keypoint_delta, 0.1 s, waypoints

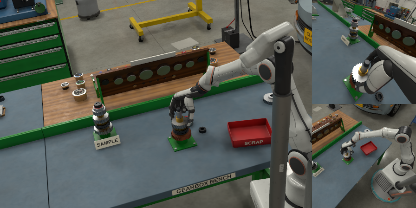R -19 1116 1621, -24 94 -24, -71 0 71, 50, tips 22 17 177, 22 114 178, 9 61 101, -14 57 90, -30 56 81. Base. Camera 1249, -6 53 85, 99 12 0

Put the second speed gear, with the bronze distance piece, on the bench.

R499495500491500510511499490t503541492i504462492m501500496r499500497l501501497 B500500500
